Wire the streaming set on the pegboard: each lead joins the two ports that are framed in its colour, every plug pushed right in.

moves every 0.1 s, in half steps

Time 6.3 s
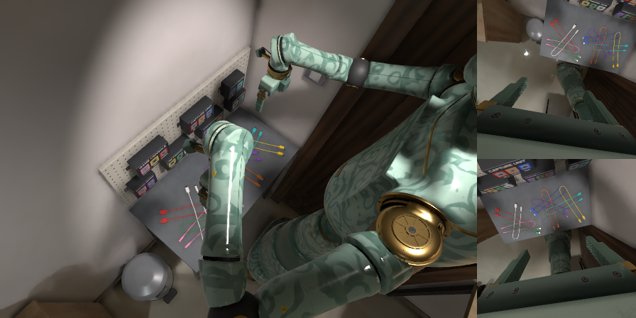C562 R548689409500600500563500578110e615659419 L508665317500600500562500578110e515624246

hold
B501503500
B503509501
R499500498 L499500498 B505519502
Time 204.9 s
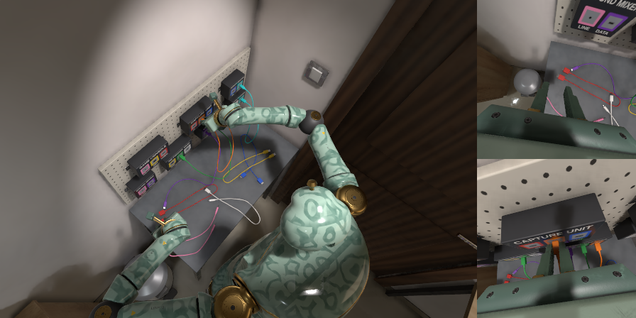C562 R491743420451578539562500578012e590707402 L455779321462586533565500576030e441712242

hold
hold
hold
R490502506
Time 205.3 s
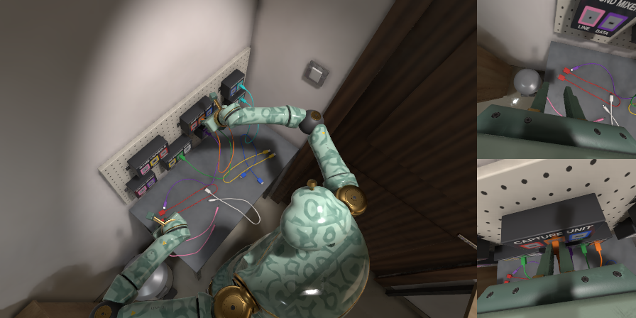C562 R491743420450577539562500578012e590707402 L455779321462586533565500576030e441712242

R498500501503500505511
R498500499
hold
hold
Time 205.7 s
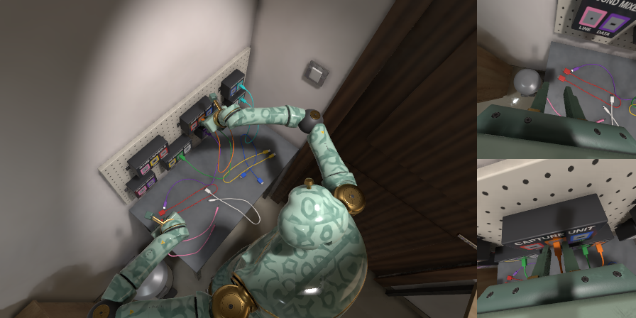C562 R491744420449576540562500578023e591707402 L455779321462587533565500576030e441712242

R505494497
R513480489
R527466478
R542464468
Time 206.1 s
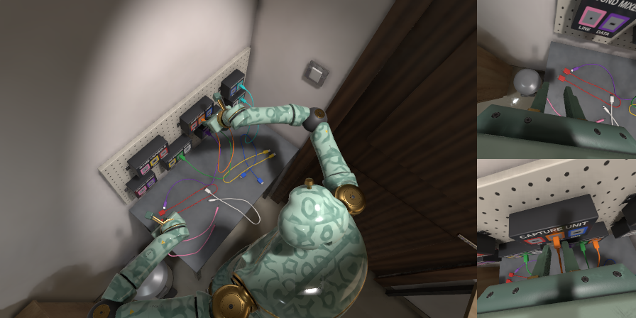C562 R495739416449576540562500578023e594705403 L455779321462587533565500576030e441712242

R550466462
R544456467
R534442474497500495500
R524438482488500482500
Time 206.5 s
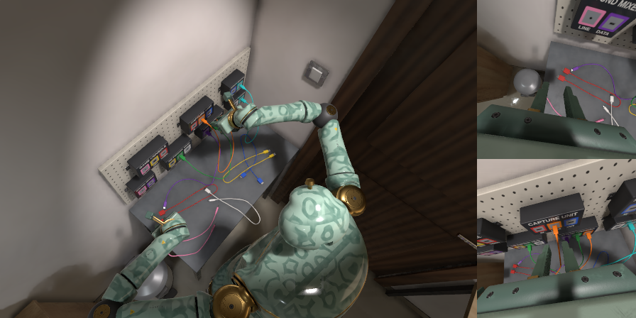C562 R504728410451578539562500578023e601699403 L455779321462587533565500576030e441712242

R517448482479500471500
R516494465483498479500
R516546448494494492500e506502502
R516582442499484498500
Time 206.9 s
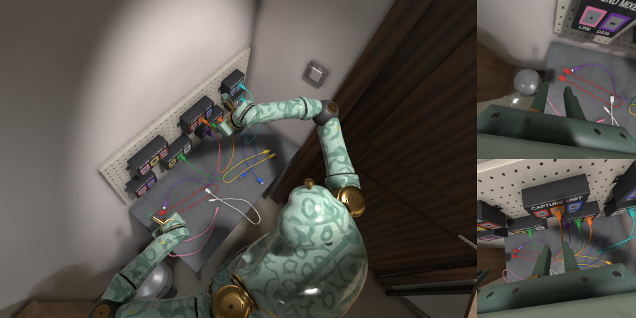C562 R507731401459586530559500581023e598692402 L455779321462587533565500576030e441712242

R509598438500474500500
R501604436500468500500
R501606436498464499500
R500606438498460499500
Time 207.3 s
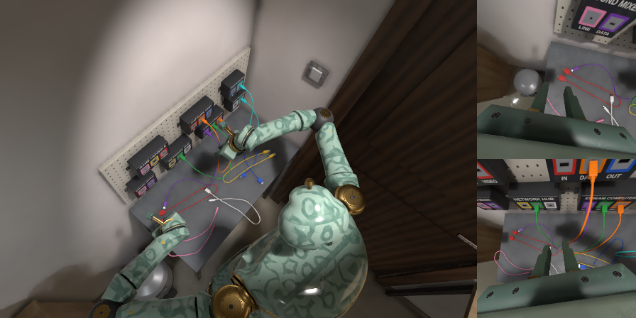C562 R508754387454587518537500593023e600706404 L455779321462587533565500576030e441712242

R500608438500458500500
R500608440500458500500
R498610439500458500500
R499608442500460500500
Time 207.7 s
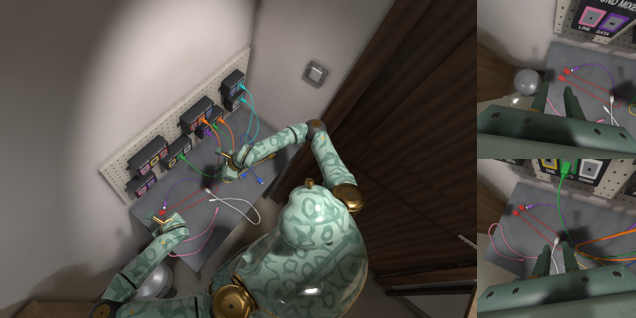C562 R507779374451587503506500600023e600723403 L455779321462587533565500576030e441712242

R501608444500462500500
R500606448499466502500
R499600456499472502500
R500588469500482500500
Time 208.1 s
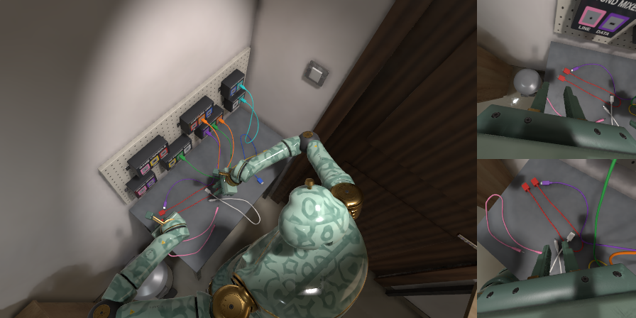C562 R507799364451587492483500599023e599738399 L455779321462587533565500576030e441712242

R501570480500490500500
R501540490500494500500
R501512496
hold
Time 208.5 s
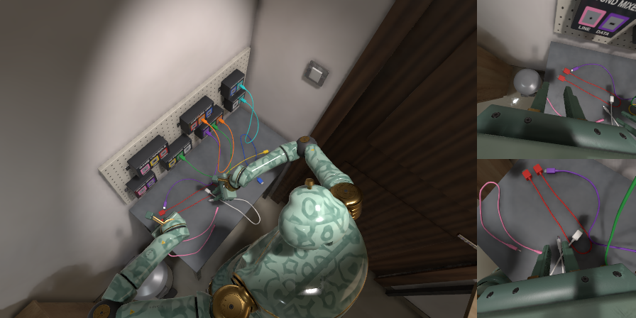C562 R507809361451587489478500598023e598744396 L455779321462587533565500576030e441712242

hold
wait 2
R493524502500502500497
R487548503500504500500
R489546503500504500500
